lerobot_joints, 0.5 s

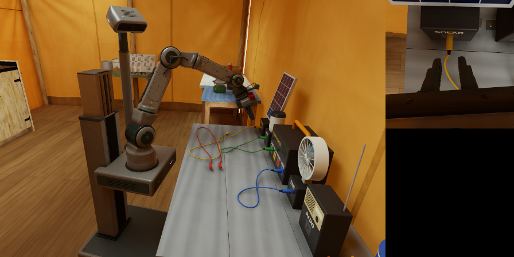R joints -58 22 -30 95 4 38 14, 568 316 101, 46 13 -88, 27 -96 0, 25. Torso joints 332. Base. Camera 549 -934 511, -22 90 -37, 97 25 2
{"j1.pos": -58.2, "j2.pos": 21.6, "j3.pos": -29.7, "j4.pos": 95.3, "j5.pos": 4.0, "j6.pos": 38.0, "j7.pos": 14.4, "grip.pos": 23, "t1.pos": 332.1, "forward.pos": 0.0, "left.pos": 0.0, "turn_left.pos": 0.0}

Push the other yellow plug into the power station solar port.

{"j1.pos": -47.3, "j2.pos": 13.4, "j3.pos": -18.9, "j4.pos": 104.3, "j5.pos": 12.4, "j6.pos": 35.4, "j7.pos": -15.5, "grip.pos": 23, "t1.pos": 332.0, "forward.pos": 0.0, "left.pos": 0.0, "turn_left.pos": 0.0}
